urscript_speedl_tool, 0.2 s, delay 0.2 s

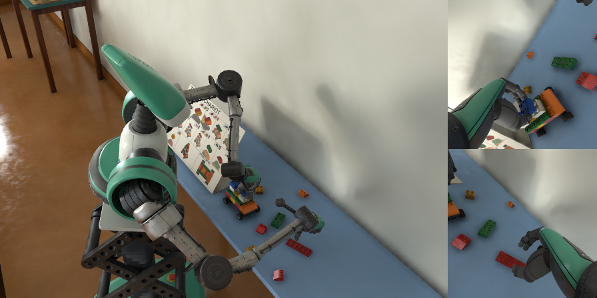R 303 1198 1027, -13 99 8, 60 1 80, 42, tips 15 18 124, 23 75 125, 6 75 125, -10 40 66, -21 39 59. L 114 1177 1218, -19 94 29, -85 0 -53, 26, tips 16 -24 125, 24 -65 126, 6 -66 125, -10 -43 56, -22 -42 51. Base. Camera 1285, 2 63 78, 100 -3 0

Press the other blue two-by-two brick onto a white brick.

speedl(in_tool([0.000, 0.000, 0.000, 0.00, 0.00, 0.00]), a=5) # right
rq_move(144) # right
set_thumb([0.000, 0.000, 0.000]) # right
set_index([0.000, 0.000, 0.000]) # right
set_middle([0.000, 0.000, 0.000]) # right
set_ring([0.000, 0.000, 0.000]) # right
set_little([0.000, 0.000, 0.000]) # right
speedl(in_tool([0.007, 0.006, 0.012, 0.05, 0.10, -0.04]), a=5) # left
rq_move(226) # left
set_thumb([0.000, 0.000, 0.000]) # left
set_index([0.000, 0.000, 0.000]) # left
set_middle([0.000, 0.000, 0.000]) # left
set_ring([0.000, 0.000, 0.000]) # left
set_little([0.000, 0.000, 0.000]) # left
set_base([0.000, 0.000, 0.00])
